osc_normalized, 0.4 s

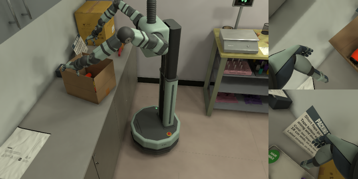R 496 -557 954, 4 -11 -99, 90 -42 8, 68, tips 12 -1 104, 18 79 106, 3 79 105, -11 80 102. L 657 140 1130, 24 -30 -93, -77 52 -36, 81, tips 12 11 103, 18 -90 104, 3 -89 105, -11 -90 102. Base. Camera 507 1332 1895, -17 -75 -64, -97 26 -4

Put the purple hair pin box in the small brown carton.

[-0.298, -0.439, -0.255, 0.091, 0.041, 0.154, -0.68, 0.000, 0.000, 0.000, 0.000, 0.000, 0.000, 0.000, 0.000, 0.000, 0.000, 0.000, 0.000, 0.000, -0.002, 0.000, 0.000, 0.000, 0.000, -1.00, 0.000, 0.000, 0.000, 0.000, 0.000, 0.000, 0.000, 0.000, 0.000, 0.000, 0.000, 0.000, 0.000, 0.000, 0.000]
